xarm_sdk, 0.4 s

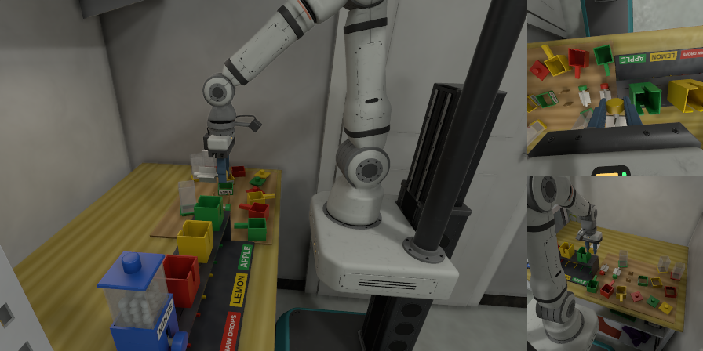R 425 33 227, 0 -1 -100, 0 100 -1, 29. Base. Camera 275 688 549, 6 -90 -43, -100 -8 2
arm.set_servo_cartesian([425.2, 33.2, 227.4, -179.6, -0.1, -180.0])
arm.set_gripper_position(224)
base.move(0.0, 0.0, 0.0)

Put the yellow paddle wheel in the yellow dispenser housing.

arm.set_servo_cartesian([416.0, 137.5, 248.1, -180.1, -0.2, -180.0])
arm.set_gripper_position(163)
